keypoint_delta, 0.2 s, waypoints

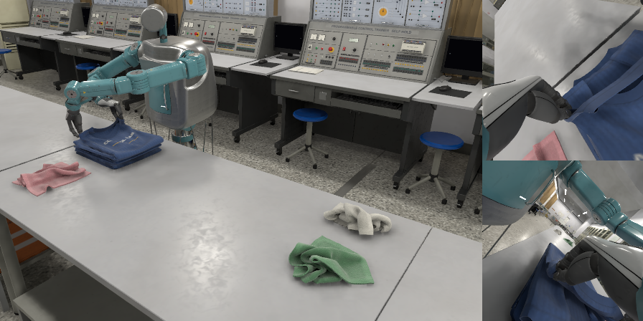R -616 691 1969, 38 88 -29, 69 -48 -54, 0, tips 14 39 125, 21 48 125, 8 49 125. L -755 691 1782, 25 95 -17, 77 -30 -56, 0, tips 15 -42 125, 22 -51 126, 4 -51 125. Base. Camera 1598, 0 42 91, 100 0 0

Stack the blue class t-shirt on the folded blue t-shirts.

R493512506503498496503497497t506538480i497478488m497488493 L494511505501500499501500499t505465481i496526486m500510494 B500500500
